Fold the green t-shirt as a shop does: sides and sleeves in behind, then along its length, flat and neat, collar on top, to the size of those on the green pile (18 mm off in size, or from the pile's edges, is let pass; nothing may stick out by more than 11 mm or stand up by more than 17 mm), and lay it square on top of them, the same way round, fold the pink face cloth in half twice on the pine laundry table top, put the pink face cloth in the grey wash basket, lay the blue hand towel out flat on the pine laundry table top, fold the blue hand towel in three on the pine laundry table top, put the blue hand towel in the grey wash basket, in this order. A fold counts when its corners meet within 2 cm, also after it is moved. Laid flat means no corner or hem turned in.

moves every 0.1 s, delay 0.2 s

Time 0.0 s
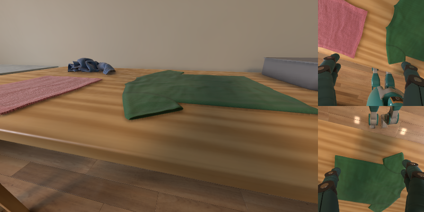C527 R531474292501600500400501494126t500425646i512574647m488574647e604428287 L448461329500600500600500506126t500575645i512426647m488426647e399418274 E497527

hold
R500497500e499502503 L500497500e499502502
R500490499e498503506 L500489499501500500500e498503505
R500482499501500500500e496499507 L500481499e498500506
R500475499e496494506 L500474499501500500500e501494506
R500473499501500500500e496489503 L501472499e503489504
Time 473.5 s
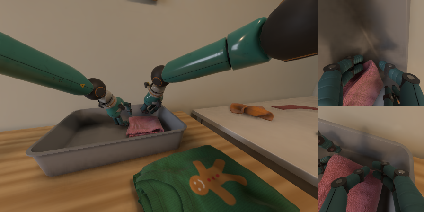C517 R487551384475576560582483555004t500489645i512510647m488510647e554485299 L461557381524571566525430567032t500525645i512476647m488476647e424483279 E491517

L501500501
hold
hold
L500496500
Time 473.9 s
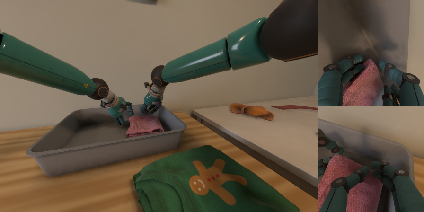C517 R487551384475576560582483555004t500489645i512510647m488510647e554485299 L462557382524571566525430567032t500525645i512476647m488476647e425484279 E491517

L500493500
L499492500
L497494499
L493496498
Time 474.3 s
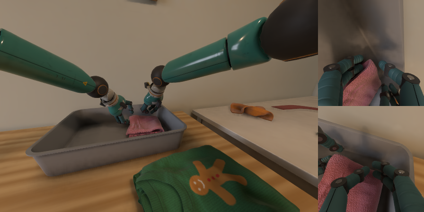C517 R487551384475576560582483555004t500489645i512510647m488510647e554485299 L462554382524571566525430567032t500525645i512476647m488476647e424482279 E491517

L490498498
L488500499
L489501499
L491502500
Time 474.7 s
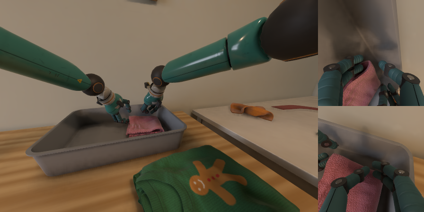C517 R487551384475576560582483555004t500489645i512510647m488510647e554485299 L457554381524571566525430567032t500525645i512476647m488476647e421480279 E491517

L494502500
hold
hold
L500500500
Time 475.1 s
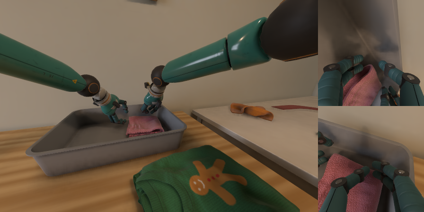C517 R487551384475576560582483555004t500489645i512510647m488510647e554485299 L455554381524571566525430567032t500525645i512476647m488476647e419481278 E491517

hold
Lt500496500i500505500m500505500
L500502501t500495500
L499505501t500495500i500505500m500505500
L499507501t500497499i500502499m500502499
L499506502t500494498i500505498m500505498
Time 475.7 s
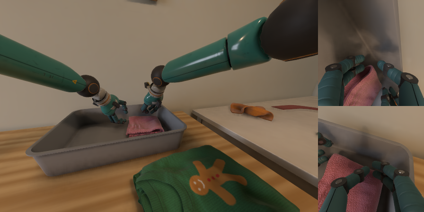C517 R487551384475576560582483555004t500489645i512510647m488510647e554485299 L455555381524571566525430567024t500521645i512480647m488480647e420483278 E491517

L500506501t500498500i500502500m500502500
L499505501t500496499i500503499m500503499
Lt500495498i500504499m500504499
Lt500502501i500499501m500499501
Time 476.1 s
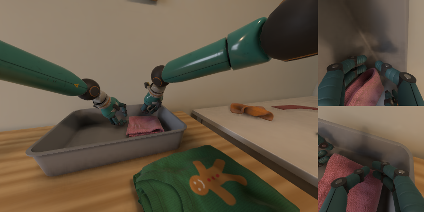C517 R487551384475576560582483555004t500489645i512510647m488510647e554485299 L454558382524571566525430567017t500517645i512483646m488483646e421486278 E491517

Lm500498501
hold
hold
L501501501i500499500
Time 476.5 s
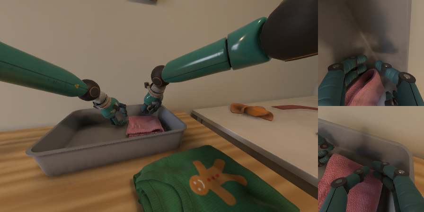C517 R487551384475576560582483555004t500489645i512510647m488510647e554485299 L454558382524571566525430567019t500519645i512483647m488483646e421486278 E491517

L503501503
L504502503
L505502503
L505501503
L507500503
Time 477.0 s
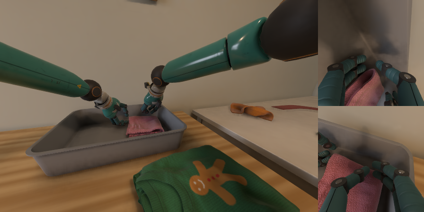C517 R487551384475576560582483555004t500489645i512510647m488510647e554485299 L455559383524571566525430567020t500519646i512482647m488482646e423488278 E491517

L506499503
L506500502
L505500502
L504500501
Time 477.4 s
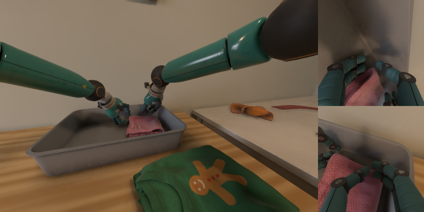C517 R487551384475576560582483555004t500489645i512510647m488510647e554485299 L458559384524571566525430567020t500519646i512482647m488482646e426489279 E491517

L502500500
hold
hold
hold
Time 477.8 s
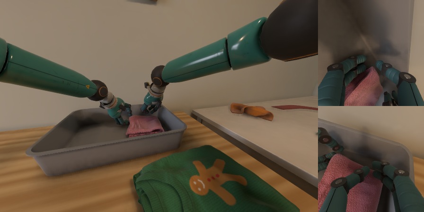C517 R487551384475576560582483555004t500489645i512510647m488510647e554485299 L460559384524571566525430567020t500519646i512482647m488482646e428489279 E491517

L500498500
L500496500
L500494500
L501493499
L502494499
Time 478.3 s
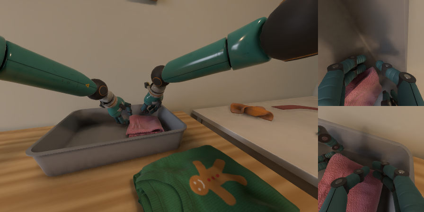C517 R487551384475576560582483555004t500489645i512510647m488510647e554485299 L460557384524571566525430567020t500519646i512482647m488482646e427487279 E491517

L503496499
L506498500
L508499501
L509500500
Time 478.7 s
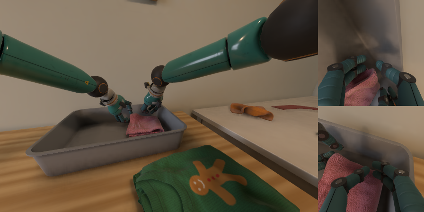C517 R487551384475576560582483555004t500489645i512510647m488510647e554485299 L462555384524571566525430567020t500519646i512482647m488482646e427485279 E491517

L508500500
L508500501
L507501501
L506501500
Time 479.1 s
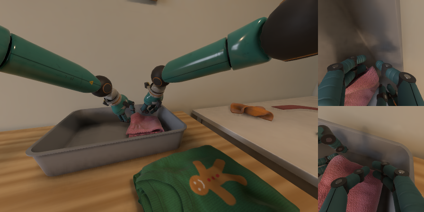C517 R487551384475576560582483555004t500489645i512510647m488510647e554485299 L465555384524571566525430567020t500519646i512482647m488482646e429485280 E491517

L504501500
hold
hold
L500500500
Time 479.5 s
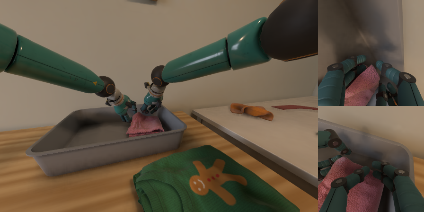C517 R487551384475576560582483555004t500489645i512510647m488510647e554485299 L467556384524571566525430567020t500519646i512482647m488482646e431485280 E491517

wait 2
L501501500
L501502500
L501504500
L501504501
L501504501
L501503500
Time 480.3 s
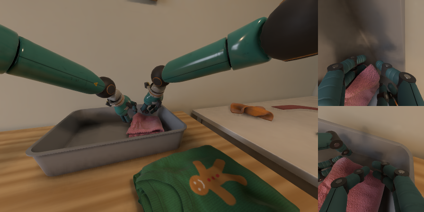C517 R487551384475576560582483555004t500489645i512510647m488510647e554485299 L467557384524571566525430567020t500519646i512482647m488482646e432487280 E491517

L500502500
hold
hold
hold
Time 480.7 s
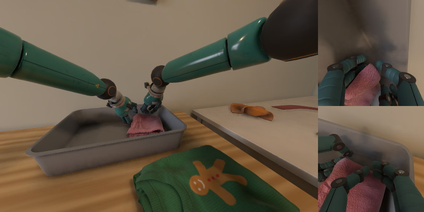C517 R487551384475576560582483555004t500489645i512510647m488510647e554485299 L467558385524571566525430567020t500519646i512482647m488482646e432488280 E491517

L500501500
hold
L500501500
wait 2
R500502500
R499504500
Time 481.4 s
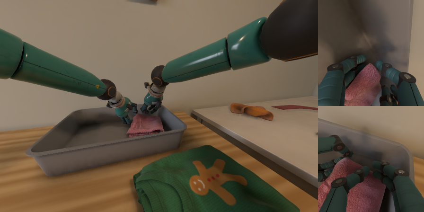C517 R487551384475576560582483555004t500489645i512510647m488510647e554485299 L467558385524571566525430567020t500519646i512482647m488482646e433488280 E491517

R498506501
R498507501 Lm500499501
R499508500
R499509500
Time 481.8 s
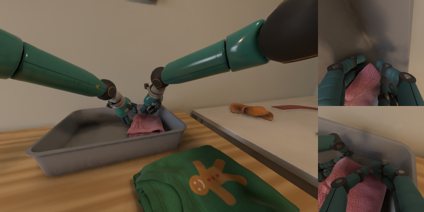C517 R487553384475576560582483555004t500489645i512510647m488510647e552487298 L467558384524571566525430567020t500519646i512482647m488482646e433488280 E491517

R500509501
R500508501
R500506501
R499504500 Lm500499500
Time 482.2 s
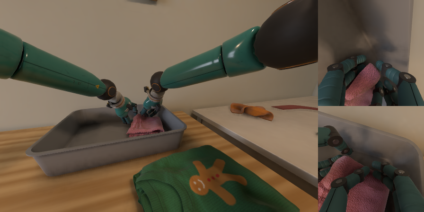C517 R486557384475576560582483555004t500489645i512510647m488510647e551490298 L467558384524571566525430567020t500519646i512482647m488482647e433488280 E491517

R500503500
Rm500499499
hold
hold
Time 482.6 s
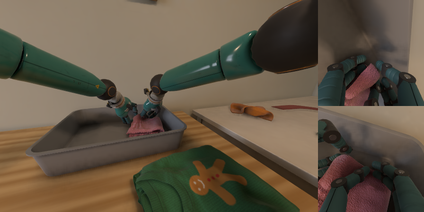C517 R486558384475576560582483555004t500489645i512510647m488510647e550490297 L467558385524571566525430567020t500519646i512482647m488482647e433488280 E491517

Lm500499500
R501500501
R503500501
R504500501
R504500501
R503500501
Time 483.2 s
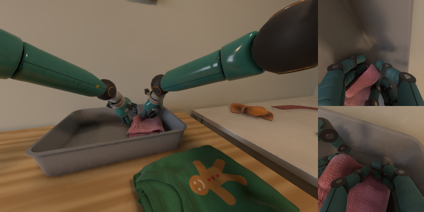C517 R487558385475576560582483555004t500489645i512510647m488509646e551490298 L467558385524571566525430567020t500519646i512482647m488482647e433488280 E491517

R503500501
R503500501
R503500501
R503500501
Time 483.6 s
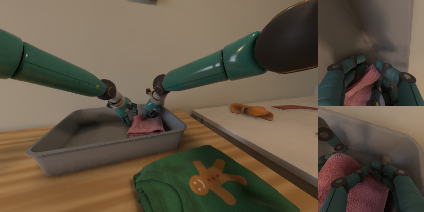C517 R489558385475576560582483555004t500489645i512510647m488509646e552490298 L467558385524571566525430567020t500519646i512482647m488482647e433488280 E491517

R503500501
hold
Lm500500499
hold
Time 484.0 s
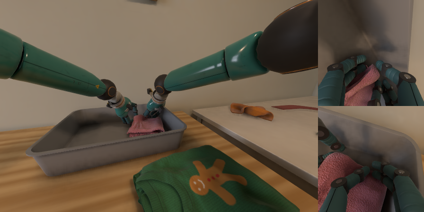C517 R490558385475576560582483555004t500489645i512510647m488509646e553490298 L467558385524571566525430567020t500519646i512482647m488482646e433488280 E491517

hold
Lm500500501
Lm500500501
L499498498
L496497497
L492498496
L490500494
L487500493
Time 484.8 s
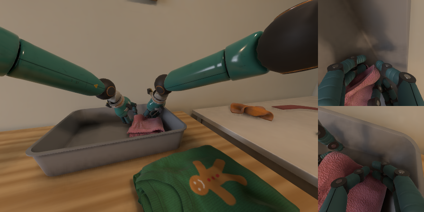C517 R490558385475576560582483555004t500489645i512510647m488509646e553490298 L466557384524571566525430567020t500519646i512482647m488482647e430486280 E491517

L485500491e484488498
L485499491e484487498
L486497491e485488497
L487498491e486489497
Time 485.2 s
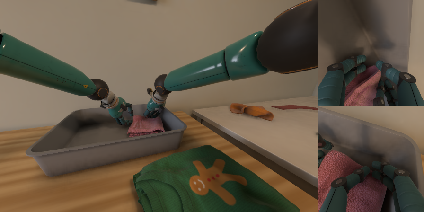C517 R490558385475576560582483555004t500489645i512510647m488509646e553490298 L460557380524571566525429566020t500519646i512482647m488482647e423481279 E491517

L488495492e487487497
L489497490e488487497
L490493490
L491492490
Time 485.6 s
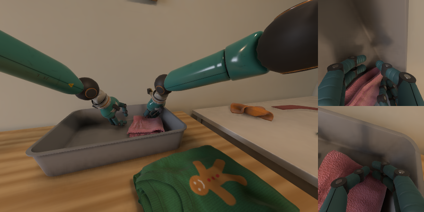C517 R490559385475576560582483555004t500489645i512510647m488509646e553490298 L455556376524571566525430567020t500519646i512482647m488482647e417475278 E491517

L491493490
L492492490
L495491491
L497493494
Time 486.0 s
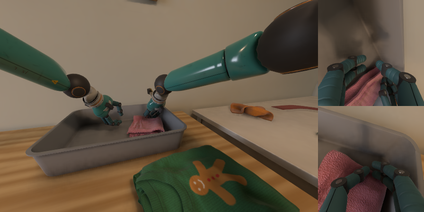C517 R490558385475576560582483555004t500489645i512510647m488509646e553490298 L451553372524571566525429566020t500519646i512482647m488482647e412469276 E491517

L498496496
hold
hold
hold
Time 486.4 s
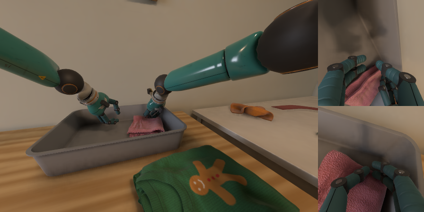C517 R490558385475576560582483555004t500489645i512510647m488509646e553490298 L449550370524571566525429566020t500519646i512482647m488482647e409467274 E491517

R501497500 L496495495
R501493500 L492489488
R500488500 L488482479
R499485498 L485478472
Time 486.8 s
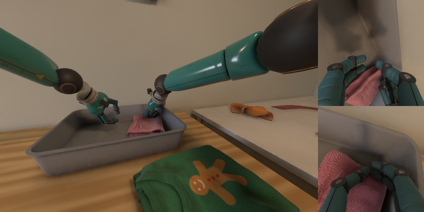C517 R490557385475576560582483555004t500489645i512510647m488509646e553489298 L448547367524571566525429566020t500519646i512482647m488482647e406465272 E491517

R499482495 L483477468e469479475
R500482493 L485480466498500500500e474477475
R500484491e512485503 L485483465495500501500
R501485491 L486484464493500502500
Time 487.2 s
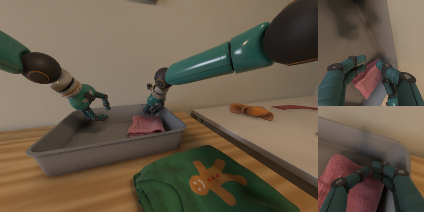C517 R490551384475576561582483555004t500489645i512510647m488509646e557485299 L442539356524571567525429566020t500519646i512482647m488482647e393457262 E491517

R501485490 L487484464493500502500
R501487488 L487485463492500503500
R502487487 L488488463492501503500e490478477
R503487486 L489489462492501503500e490481476
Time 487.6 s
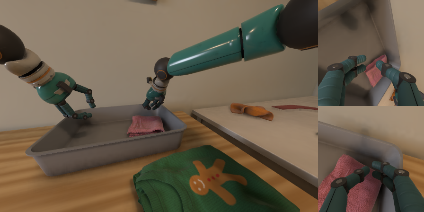C517 R490543379475576561582483555004t500489645i512510647m488509646e563480300 L435531338521578559527438573020t500519646i512482647m488482647e386446251 E491517

R503489485 L490491463493500503500e489486476
R503492485 L492494465493500502500
R503495488 L494497474494500501500
R501495492 L496498482496500501500
